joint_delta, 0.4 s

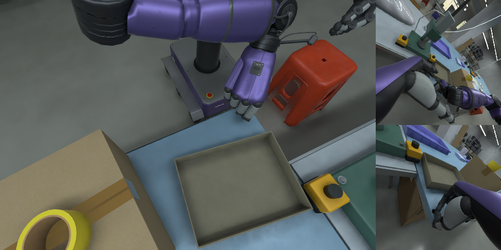R joints 89 29 -105 115 52 -103 135, 680 -210 7, 0 0 -100, 69 -72 0, 0, tips 29 69 196, 32 93 198, 12 78 113, -17 74 100, -38 72 91. L joints 32 45 -27 139 63 -54 105, 572 56 333, -12 -98 -17, -93 5 35, 168, tips 26 18 216, 37 -182 218, 7 -183 219, -22 -184 213, -49 -181 180. Torso joints 394. Camera 941 -565 669, -41 16 -90, 41 91 -2

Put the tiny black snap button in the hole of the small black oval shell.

R500499501502501498501500t501497500i499505500m499498515r500498509l501496510 Lt500500500
